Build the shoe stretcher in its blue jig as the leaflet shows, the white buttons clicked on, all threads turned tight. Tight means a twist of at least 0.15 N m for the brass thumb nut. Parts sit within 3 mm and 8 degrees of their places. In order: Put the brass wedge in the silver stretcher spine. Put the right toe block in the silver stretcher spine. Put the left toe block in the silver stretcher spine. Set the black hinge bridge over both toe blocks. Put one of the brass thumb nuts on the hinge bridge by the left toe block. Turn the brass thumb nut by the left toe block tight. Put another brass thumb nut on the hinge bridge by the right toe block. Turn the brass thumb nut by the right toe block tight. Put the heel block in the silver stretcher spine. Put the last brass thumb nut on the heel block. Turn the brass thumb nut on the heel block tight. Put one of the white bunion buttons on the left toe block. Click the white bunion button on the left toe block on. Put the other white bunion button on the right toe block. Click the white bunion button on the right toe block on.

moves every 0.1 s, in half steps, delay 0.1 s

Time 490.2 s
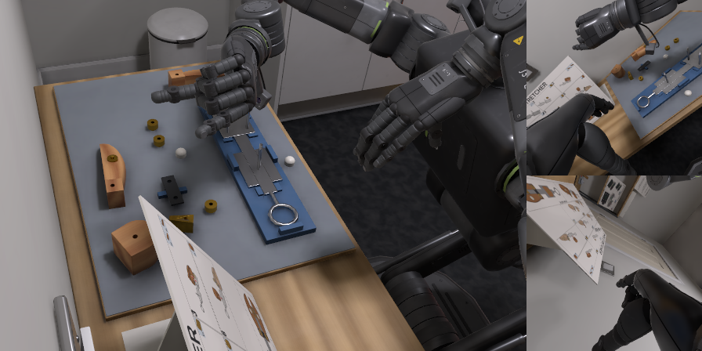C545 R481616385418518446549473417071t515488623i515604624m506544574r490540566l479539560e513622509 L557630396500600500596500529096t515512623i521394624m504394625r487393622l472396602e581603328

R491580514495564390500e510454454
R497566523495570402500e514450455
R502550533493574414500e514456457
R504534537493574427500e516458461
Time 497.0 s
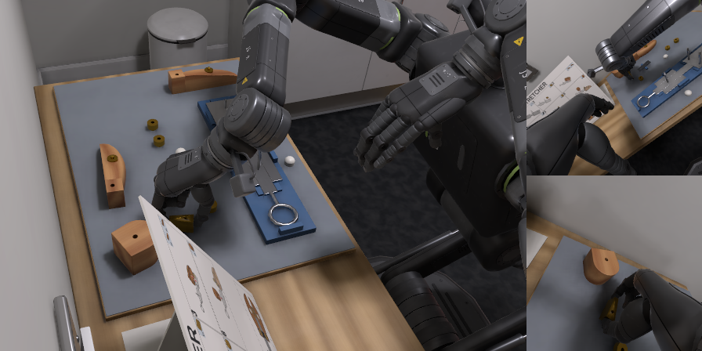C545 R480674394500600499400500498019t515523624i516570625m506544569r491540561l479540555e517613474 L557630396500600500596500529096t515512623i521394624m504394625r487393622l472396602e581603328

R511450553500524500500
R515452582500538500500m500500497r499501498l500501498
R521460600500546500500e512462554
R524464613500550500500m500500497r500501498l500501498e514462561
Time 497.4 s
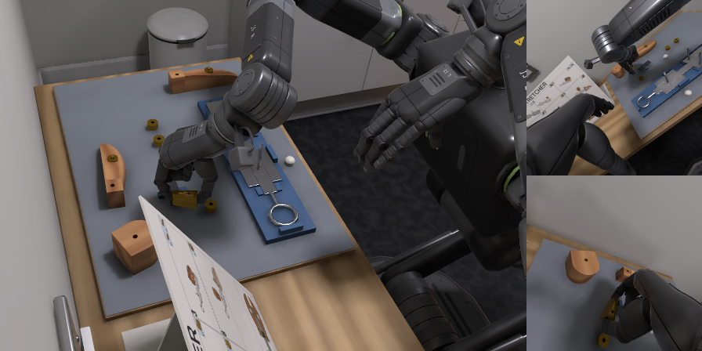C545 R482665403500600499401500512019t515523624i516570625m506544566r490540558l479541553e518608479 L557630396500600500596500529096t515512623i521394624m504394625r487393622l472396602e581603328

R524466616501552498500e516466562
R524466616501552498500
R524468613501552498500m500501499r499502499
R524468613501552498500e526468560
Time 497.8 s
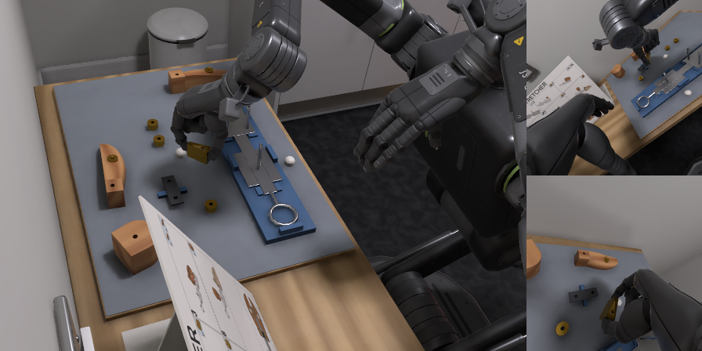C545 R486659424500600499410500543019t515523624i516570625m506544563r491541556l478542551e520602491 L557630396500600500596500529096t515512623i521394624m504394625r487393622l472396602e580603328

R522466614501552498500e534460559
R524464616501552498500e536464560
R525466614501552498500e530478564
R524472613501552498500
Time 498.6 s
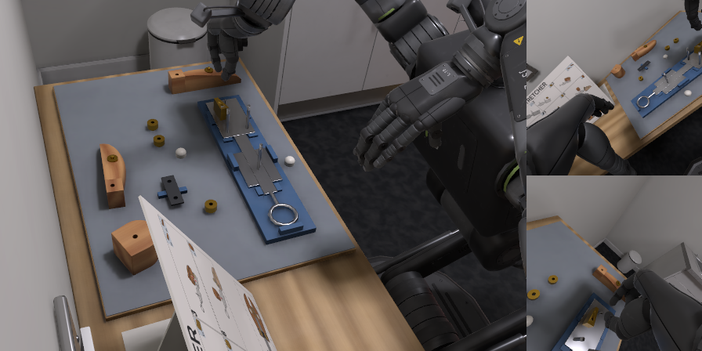C545 R493650465500600499455501590000t516536621i517557622m506545562r490543556l478542551e530595516 L557630396500600500596500529096t515512623i521394624m504394625r487393622l472396602e580603328

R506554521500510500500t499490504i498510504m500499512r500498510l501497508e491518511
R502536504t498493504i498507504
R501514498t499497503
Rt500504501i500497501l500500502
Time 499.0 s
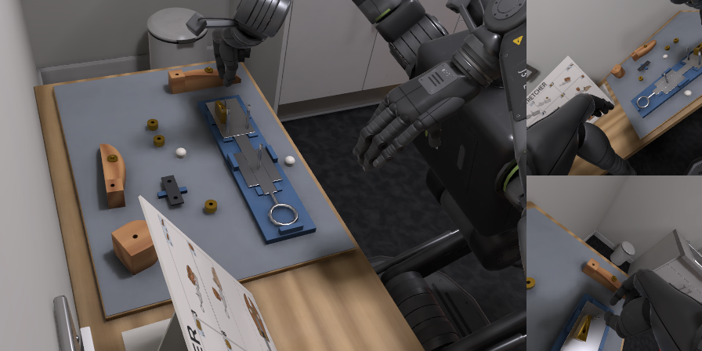C545 R494659471500600499464501593006t515532624i516563625m507543572r490540564l479539558e529598520 L557630396500600500596500529096t515512623i521394624m504394625r487393622l472396602e580603328

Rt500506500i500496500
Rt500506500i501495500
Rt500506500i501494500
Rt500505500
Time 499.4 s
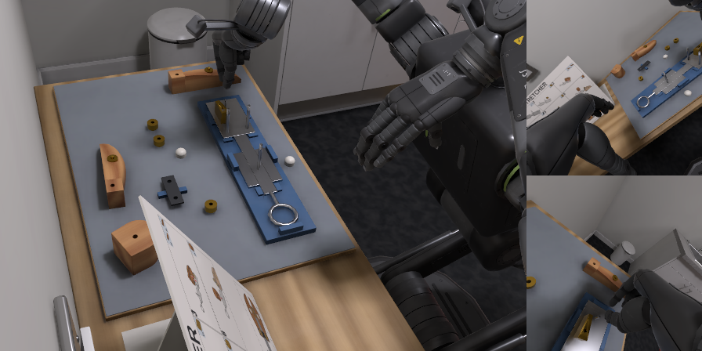C545 R494660471500600499464501593000t515538625i516559625m506544574r490541566l479539559e529598520 L557630396500600500596500529096t515512623i521394624m504394625r487393622l472396602e580603328

R503498497499498504500t500494500i499503500
R501498486495494512500t500487500i499511500
R502500473492490519500t500482500i499516500
R502502460488488527500t500482500i499517500
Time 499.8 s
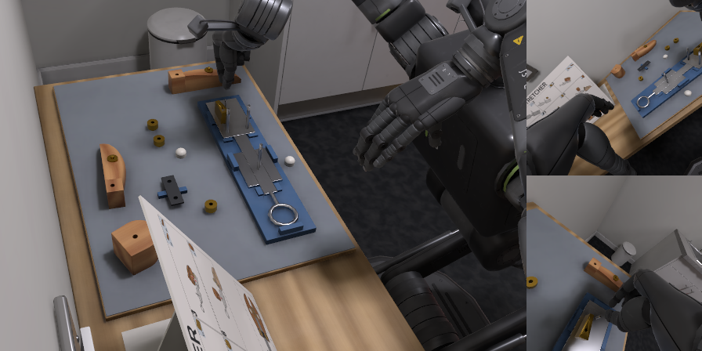C545 R494660470497600498463500593002t515535625i516560626m506544574r490541566l479539560e529598520 L557630396500600500596500529096t515512623i521394624m504394625r487393622l472396602e580603328

R503506458489486530500t500486500i500513500
R503512468491488524500
R501514483493492515500
R502510494
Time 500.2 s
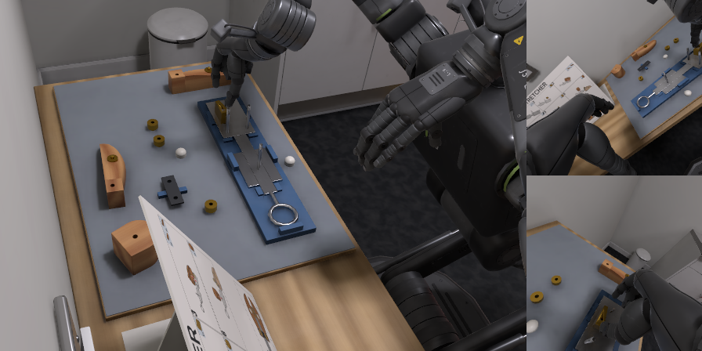C545 R494661463481598491455500589029t515516625i515578626m506544574r490541566l479539560e529598519 L557630396500600500596500529096t515512623i521394624m504394625r487393622l472396602e580603328

hold
hold
hold
R501508498
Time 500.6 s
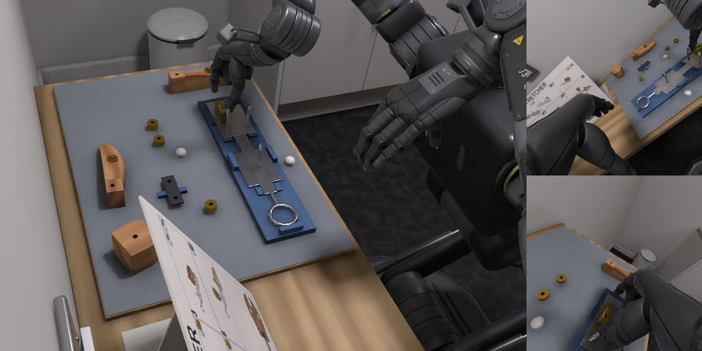C545 R494663462478597489454500589031t515515625i515578626m506544574r490541566l479539560e528598519 L557630396500600500596500529096t515512623i521394624m504394625r487393622l472396602e580603328

R501518498
R503528500
R502530501499502502500
R502526501
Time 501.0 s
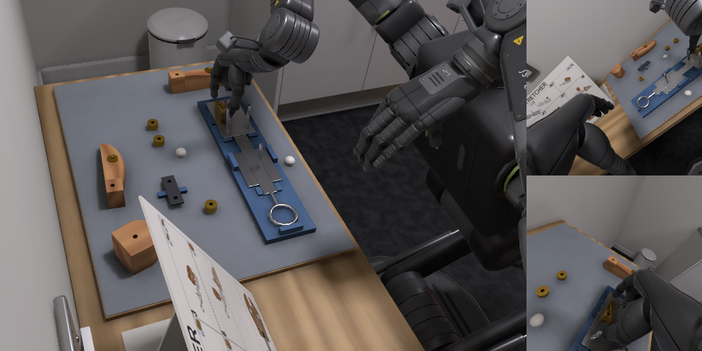C545 R494667462479597489454500589031t515515625i515578626m506544574r490541566l479539560e527600518 L557630396500600500596500529096t515512623i521394624m504394625r487393622l472396602e580603328

R502520501
Re499498494
R503502500
hold
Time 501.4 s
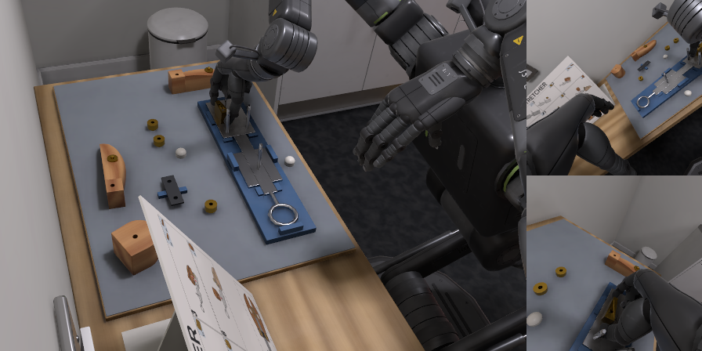C545 R493670462478597488455500589031t515515625i515578626m506544574r490541566l479539560e526601518 L557630396500600500596500529096t515512623i521394624m504394625r487393622l472396602e580603328

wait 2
Rt500507500i500494500
hold
Rt500507499i500494499
Rt500506499i500494499
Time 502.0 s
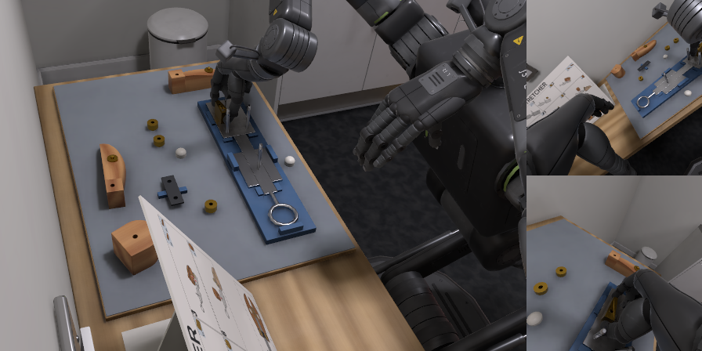C545 R493670462478597488455500589024t515520625i515574626m506544574r490541566l479539560e526600518 L557630396500600500596500529096t515512623i521394624m504394625r487393622l472396602e580603328

Rt500501500i500499500
Rt500506499i500494499m500500499
Rt501512497i501488497m500500497r500500497l501500498
Rt501516496i502484496
R502492501m500500497r500500497l501500497
R503480503t501516496m500500497r500500497l501500497
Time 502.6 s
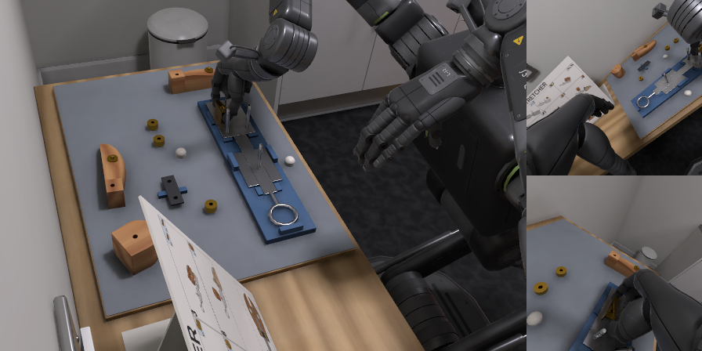C545 R493670462478597488455500589019t515523624i515571625m507544572r490541563l479539558e526600518 L557630396500600500596500529096t515512623i521394624m504394625r487393622l472396602e581603328

R503468513500504500500i502484496m500500497
R507460526500510500500m500500497r500500497l500500498
R508460538500514500500m500500497l500500498
R508464540500514500500m500500497r500501497l500501498
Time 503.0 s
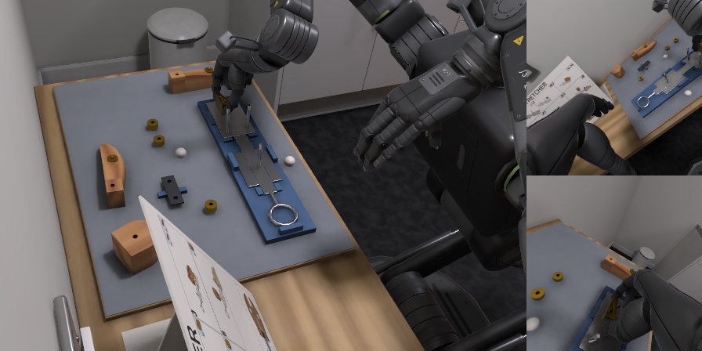C545 R494666464478597489457500590019t515524624i516571625m507544568r490540560l479539555e528599520 L557630396500600500596500529096t515512623i521394624m504394625r487393622l472396602e581603328

R506480534500512500500
R503496521500508500500m500500497r500501498l500501498
R503504513
R502504504
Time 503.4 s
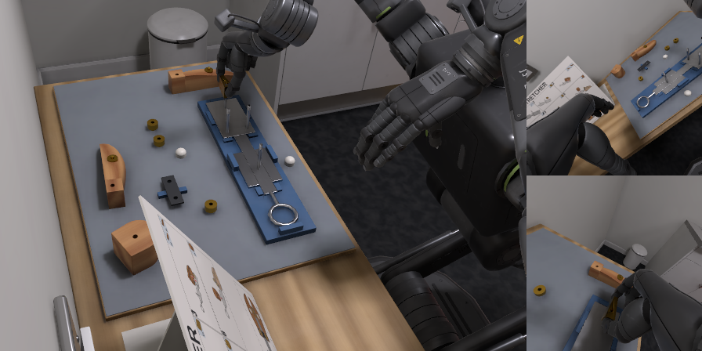C545 R495662470477597490464501593019t515524624i516571625m507544565r490541558l479540552e531599525 L557630396500600500596500529096t515512623i521394624m504394625r487393622l472396602e580603328

Rt502515497m500501499r500501499l500501499
hold
hold
hold
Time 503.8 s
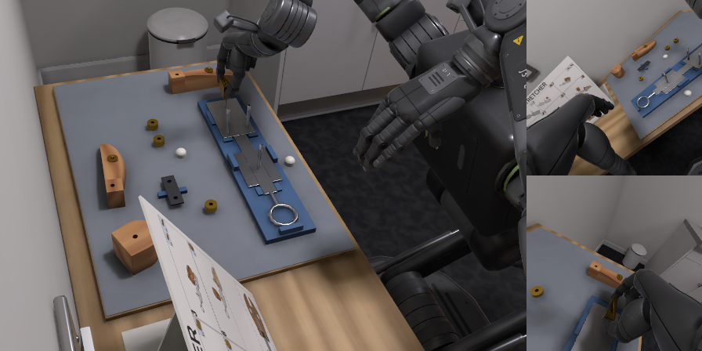C545 R495663471477597491465501594020t515523624i516571625m507545563r490542556l478541551e531599525 L557630396500600500596500529096t515512623i521394624m504394625r487393622l472396602e580603328

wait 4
R503500500
R503504500500502500500
R503508497
R501510498501502498500
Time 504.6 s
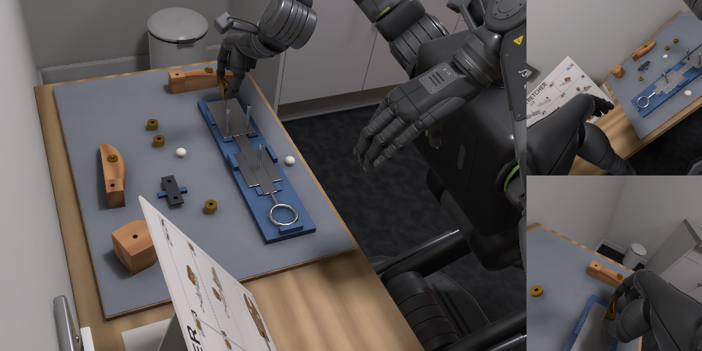C545 R495663471477597491465501594020t515523624i516571625m507545563r490542556l478541551e530600525 L557630396500600500596500529096t515512623i521394624m504394625r487393622l472396602e581603328

R501510498
R503510500
R503510500
R503510500
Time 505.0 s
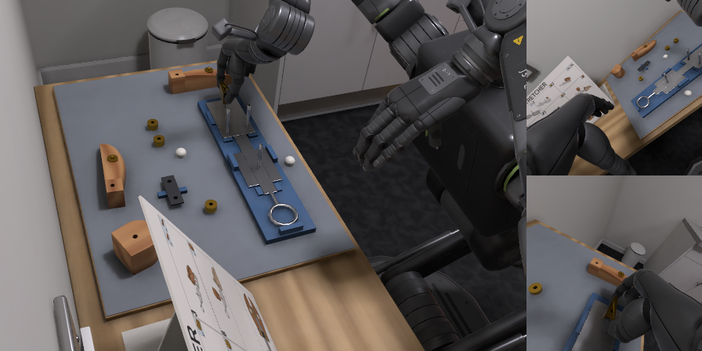C545 R495666470478597492466500594020t515523624i516571625m507545563r490542556l478541551e529600524 L557630396500600500596500529096t515512623i521394624m504394625r487393622l472396602e580603328

R503510500
R503510500
R503510500
R500510500
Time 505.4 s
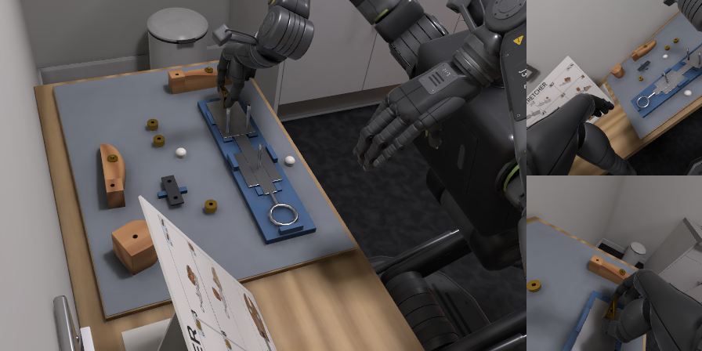C545 R495668470478597492466500594020t515523624i516571625m507545563r490542556l478541551e528601524 L557630396500600500596500529096t515512623i521394624m504394625r487393622l472396602e580603328

R500510500e498500496
hold
R503500500
hold
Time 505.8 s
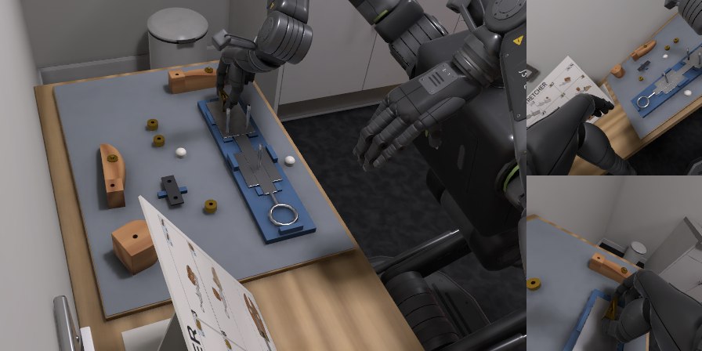C545 R495670470478597492466500594020t515523624i516571625m507545563r490542556l478541551e528602523 L557630396500600500596500529096t515512623i521394624m504394625r487393622l472396602e580603328

hold
Rt501511498i501489498r500501500l500501500
Rt500503500i500497500r500501500l500501500
Rt500499500i500501500r500499500l500499500
Rt500499500i500501500r500499500l500499500
R503494500t500498500i500501500
R503488500t500498500i500502500
R503478500t500495500i500505500m500499502r500500502l501500501
R502472501m500499506r500500504l501499503
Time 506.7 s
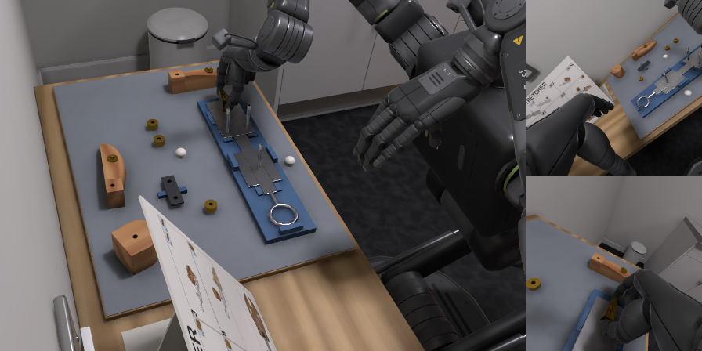C545 R495670470478597492466500594024t515521625i515574625m507545563r490542556l478541551e528601523 L557630396500600500596500529096t515512623i521394624m504394625r487393622l472396602e580603328

R502470501i500502500r500499503l501498506
R502472501m500500506r500499506
Rm500500506l500500503
R503490500r500500504l500500503
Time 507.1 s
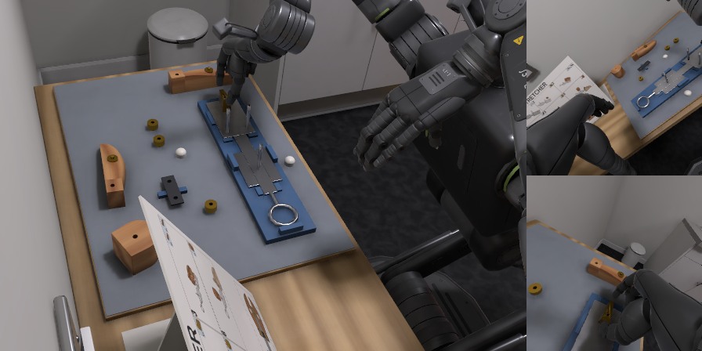C545 R495665470478597492466500594029t515517625i515578625m507544569r490541561l479539556e530600524 L557630396500600500596500529096t515512623i521394624m504394625r487393622l472396602e580603328

hold
Rr500500502
Rm500500501
R500490500t500503500i500498500
R500474497500498500500t500508499i500493499m500500499r500500499l500500499
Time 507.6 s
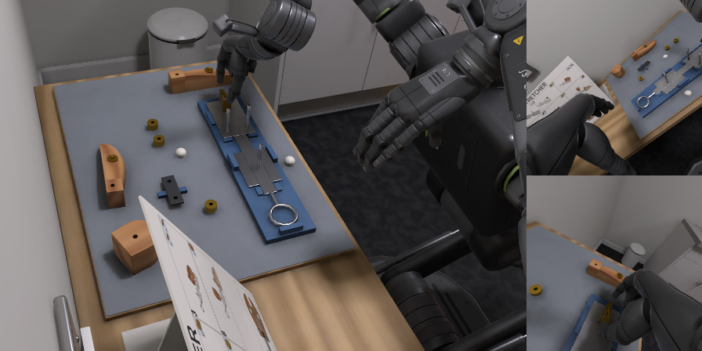C545 R495664470478597492466500594029t515516625i515577625m507544574r490541566l478539559e530600524 L557630396500600500596500529096t515512623i521394624m504394625r487393622l472396602e580603328

R490464484501488498500t500503500i500498500m499500500r499500500l501500500
R475466461503472497500t500498500i500501500
R452476435504454493500m500500501r500500501l500500501e487494466
R434490410505438491500e477500453
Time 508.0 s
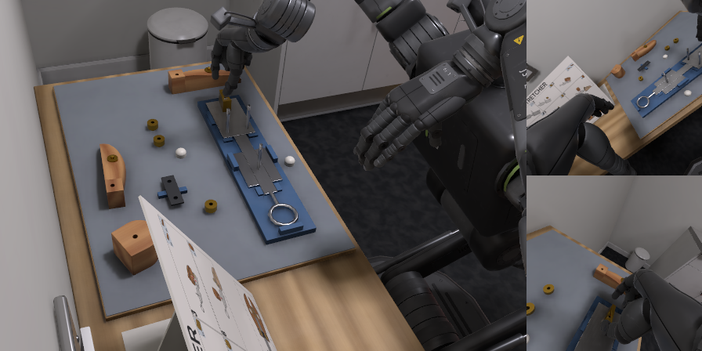C545 R492658466480598490455500590025t515519624i515575625m506544574r490540566l479539559e531598523 L557630396500600500596500529096t515512623i521394624m504394625r487393622l472396602e580603328

R425498397506428492500e471508447
R422504390508422494500e465518445
R421504391509422495500e465522442
R424504391509422495500e466526441
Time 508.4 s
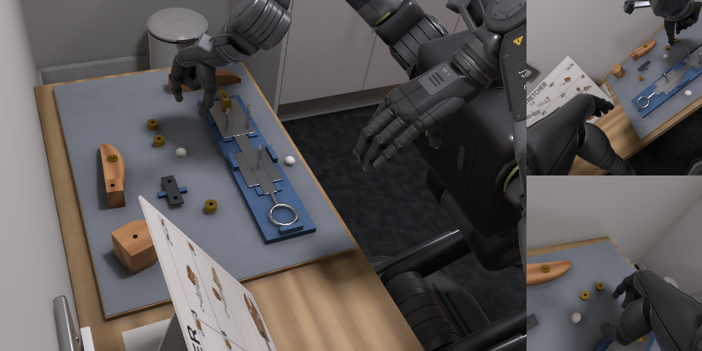C545 R478658447492599489420500560027t515518624i515576625m506544574r490541566l478539560e526599513 L557630396500600500596500529096t515512623i521394624m504394625r487393622l472396602e580603328

R424504391510422498500e466532438
R426506392510424498500e467536434
R429504398508428499500e469538433
R436504408509434502500e473536432
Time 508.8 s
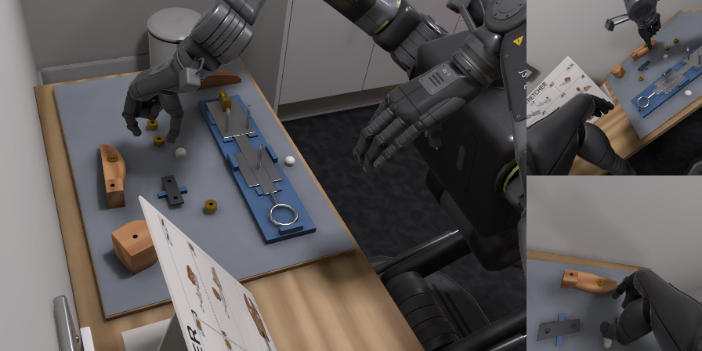C545 R464660426500600494401501515027t515518624i515576625m506544574r490541566l478539560e519605501 L557630396500600500596500529096t515512623i521394624m504394625r487393622l472396602e580603328

R445504421506444502500
R457506436505454504500
R467510452503466503500
R479514469503478503500
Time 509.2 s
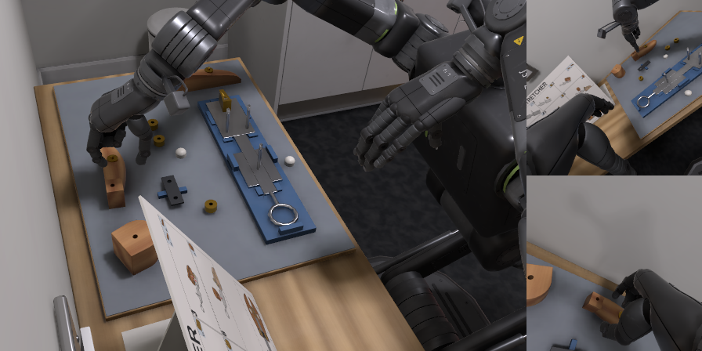C545 R454661412501600499402500480027t515518624i515576625m506544574r490541566l478539560e515611489 L557630396500600500596500529096t515512623i521394624m504394625r487393622l472396602e581603328

R490512484502488501500
R498506493
hold
hold
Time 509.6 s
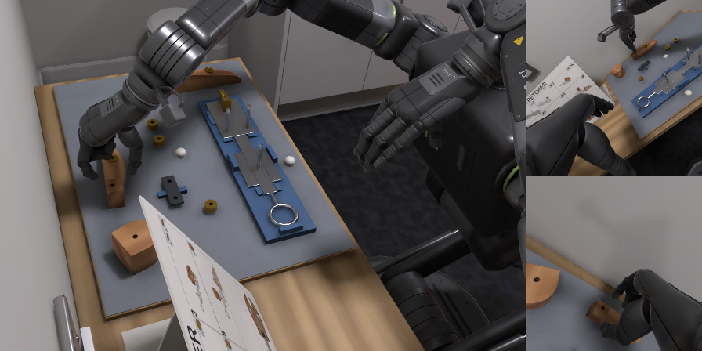C545 R452663409500600501404500473027t515518624i515576625m506544574r490541566l478539560e514615485 L557630396500600500596500529096t515512623i521394624m504394625r487393622l472396602e581603328

hold
R500508503497500500500
R500518503
R502526504
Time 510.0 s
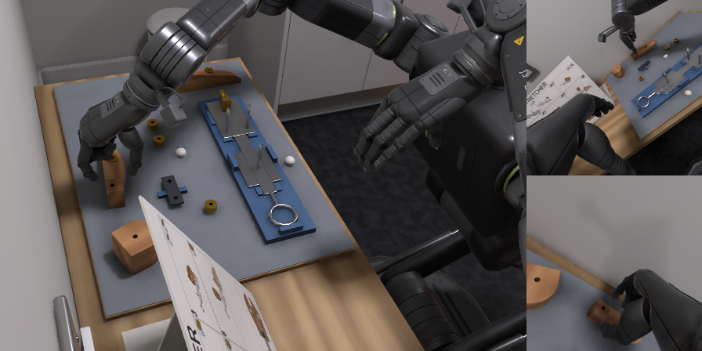C545 R452664408500600500404500473027t515518624i515576625m506544574r490541566l478539560e514615485 L557630396500600500596500529096t515512623i521394624m504394625r487393622l472396602e581603328

R503526503
R503524503
R502518501
hold
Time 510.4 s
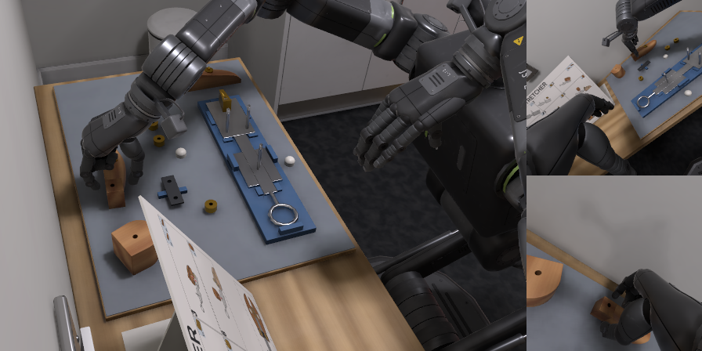C545 R452669409500600499404500473027t515518624i515576625m506544574r490541566l478539560e513617486 L557630396500600500596500529096t515512623i521394624m504394625r487393622l472396602e581603328

hold
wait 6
Rt500506500i500496500
hold
Rt500506500i500496500
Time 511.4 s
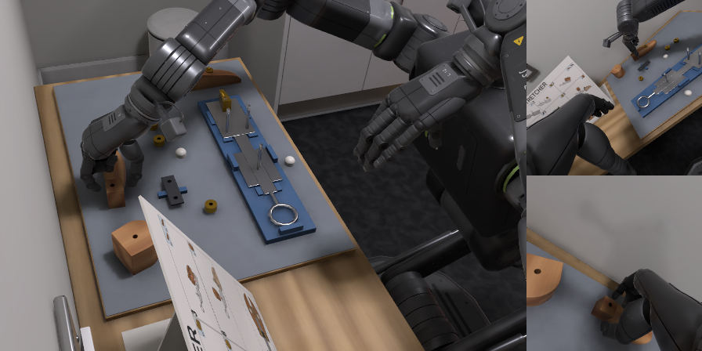C545 R452670409500600499404500473023t515521624i515574625m506544574r490541566l478539560e513618487 L557630396500600500596500529096t515512623i521394624m504394625r487393622l472396602e581603328

Rt500505500i500496500
Rt500504500i500496500
Rt500504500i500496500
Rt500504500i500496500
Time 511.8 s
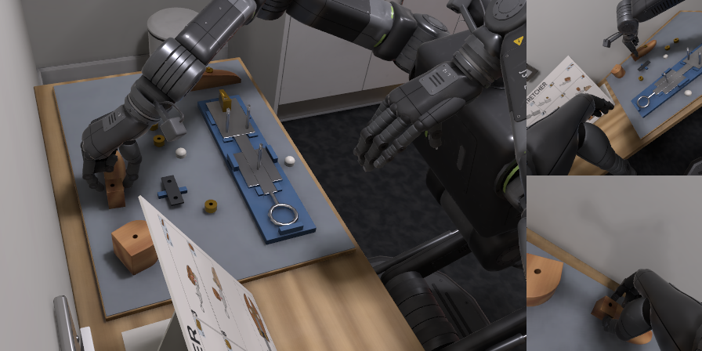C545 R452670409500600499404500473015t515526625i516569625m506544574r490541566l478539560e513618487 L557630396500600500596500529096t515512623i521394624m504394625r487393622l472396602e581603328

Rt500505500i500496500
Rt500501500i499500500
Rt501512496i501489497m500500498r500500498l501500499
R500498503t502524491i503476492m500500497r500500497l501500497
Rt503532486i505468486m500500497r500500497
